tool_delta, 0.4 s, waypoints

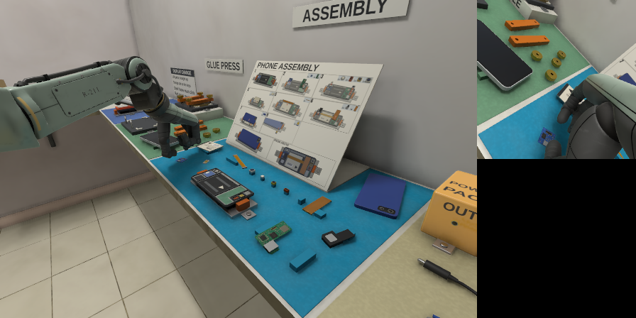R -179 279 645, 0 100 0, 54 0 84, 16, tips 22 31 129, 23 82 130, 8 52 90, -13 48 80. Camera 301, -2 43 90, 100 4 0

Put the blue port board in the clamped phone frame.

R500500510500500500499t500500500i500500500m500500500r500500500
